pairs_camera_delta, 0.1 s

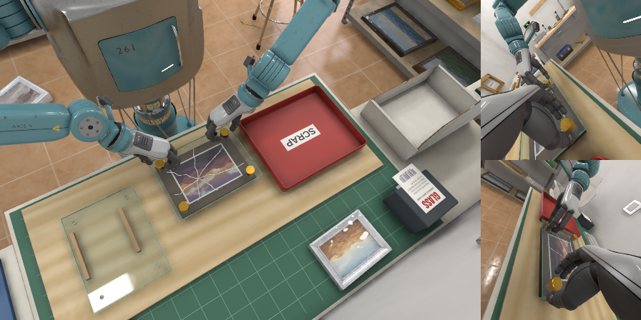R -205 6 767, -7 44 89, 100 9 4, 35, tips 15 22 124, 24 71 125, 7 72 125. L -44 -78 820, -6 44 89, 87 -42 27, 34, tips 15 -22 124, 23 -71 126, 6 -71 125. Base. Camera 768, 6 -45 -89

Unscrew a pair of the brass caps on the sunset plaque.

R: position x=+1 y=+1 z=+0 rotation rx=-1.5 ry=+9.4 rz=+18.7 grip=+1 thumb thumb_x=+0 thumb_y=+0 thumb_z=+0 index index_x=+0 index_y=+1 index_z=+0 middle middle_x=+0 middle_y=+0 middle_z=+0 | L: position x=+2 y=+0 z=+1 rotation rx=-1.4 ry=+9.9 rz=+19.8 grip=+1 thumb thumb_x=+0 thumb_y=+0 thumb_z=+0 index index_x=+0 index_y=+0 index_z=+0 middle middle_x=+0 middle_y=+0 middle_z=+0 | base forward=+0 left=+0 turn_left=+0.0
